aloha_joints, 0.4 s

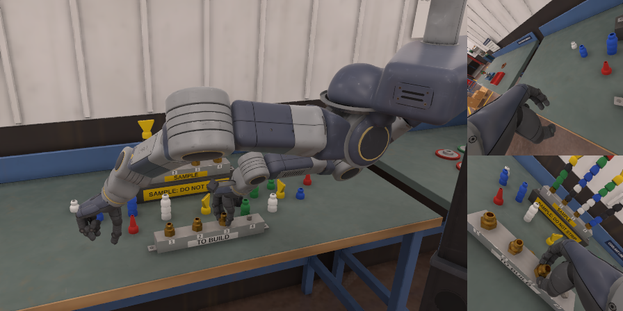R joints -22 43 -52 65 -5 -90 84, 482 113 908, 1 0 -100, 96 -29 1, 21, tips 14 27 124, 24 63 125, 6 63 125, -10 41 57, -21 41 52. L joints 68 99 -124 83 69 -29 56, 538 461 993, 0 0 -100, -94 -34 0, 38, tips 15 -20 124, 23 -74 125, 6 -73 125, -10 -40 66, -21 -39 60. Torso joints 686. Base. Camera -221 866 1555, 61 -68 -40, -74 -67 2
[1.183, 1.727, -2.163, 1.448, 1.204, -0.506, 0.971, 0.40, 0.015, -0.020, 0.124, 0.023, -0.074, 0.125, 0.006, -0.073, 0.125, -0.010, -0.040, 0.066, -0.021, -0.039, 0.060, -0.390, 0.742, -0.911, 1.141, -0.090, -1.572, 1.469, 0.22, 0.014, 0.027, 0.124, 0.024, 0.063, 0.125, 0.006, 0.063, 0.125, -0.010, 0.041, 0.057, -0.021, 0.041, 0.052, 0.686, 0.000, 0.000, 0.000]

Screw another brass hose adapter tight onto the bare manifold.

[1.181, 1.729, -2.162, 1.448, 1.209, -0.509, 0.970, 0.40, 0.016, -0.020, 0.124, 0.023, -0.074, 0.125, 0.006, -0.073, 0.125, -0.010, -0.040, 0.066, -0.021, -0.039, 0.060, -0.714, 0.999, -0.679, 0.564, -0.016, -1.811, 2.079, 0.06, 0.017, 0.046, 0.118, 0.022, 0.055, 0.122, 0.006, 0.054, 0.121, -0.010, 0.043, 0.056, -0.021, 0.041, 0.051, 0.684, 0.000, 0.000, 0.000]
